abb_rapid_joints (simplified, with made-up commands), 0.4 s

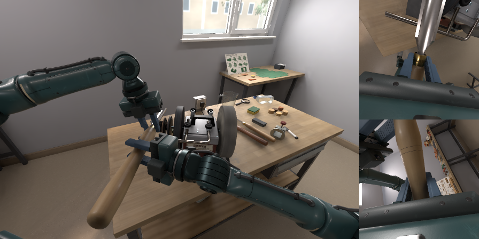R joints 59 12 -77 111 36 -20 124, 354 222 366, 13 99 -5, -15 -3 -99, 31. L joints 102 56 -89 104 100 -86 62, 472 223 349, 13 -18 -97, 21 -96 21, 26. Torso joints 490. Base. Head 16 32. Camera 116 25 639, 81 24 -54, 28 -96 0
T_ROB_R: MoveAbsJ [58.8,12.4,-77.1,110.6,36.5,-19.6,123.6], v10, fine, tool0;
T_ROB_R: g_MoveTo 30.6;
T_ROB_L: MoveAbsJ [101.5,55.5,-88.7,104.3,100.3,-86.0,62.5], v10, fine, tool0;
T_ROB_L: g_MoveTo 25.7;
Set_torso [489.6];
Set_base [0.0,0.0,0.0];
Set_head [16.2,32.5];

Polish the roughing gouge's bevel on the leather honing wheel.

T_ROB_R: MoveAbsJ [58.8,12.4,-77.2,110.6,36.2,-19.4,123.3], v10, fine, tool0;
T_ROB_R: g_MoveTo 0.0;
T_ROB_L: MoveAbsJ [101.6,55.7,-88.6,104.6,100.2,-85.9,62.5], v10, fine, tool0;
T_ROB_L: g_MoveTo 0.2;
